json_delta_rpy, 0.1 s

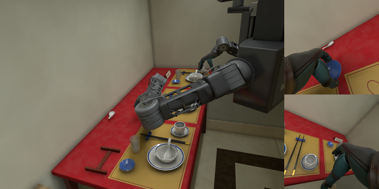R 470 -222 937, 0 0 -100, 100 0 0, 96, tips 15 -12 123, 21 106 124, 4 106 125, -13 107 122. L 514 321 830, 0 -1 -100, -76 -65 1, 58, tips 15 -11 124, 24 -85 126, 6 -83 125, -10 -43 56. Base. Camera -333 905 1435, 74 -51 -44, -60 -79 -11

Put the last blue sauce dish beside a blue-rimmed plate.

{"left": {"position": {"x": -1.1, "y": -23.1, "z": -3.4}, "rotation": {"roll": -0.1, "pitch": 0.2, "yaw": -2.2}, "grip": 0.45}}
